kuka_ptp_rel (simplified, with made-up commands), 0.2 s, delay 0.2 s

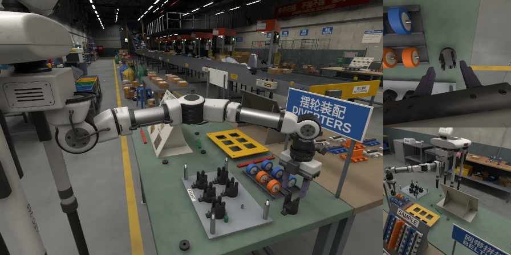R joints -9 95 99 53 81 87 -59, 882 -202 87, -1 1 -100, 26 -97 -1, 52. Torso joints 681. Base. Camera 383 -651 534, 29 89 -36, 95 -31 -1

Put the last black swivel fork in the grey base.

PTP_REL {A1 -0.18, A2 -1.10, A3 0.50, A4 0.62, A5 0.76, A6 -1.59, A7 -0.51}
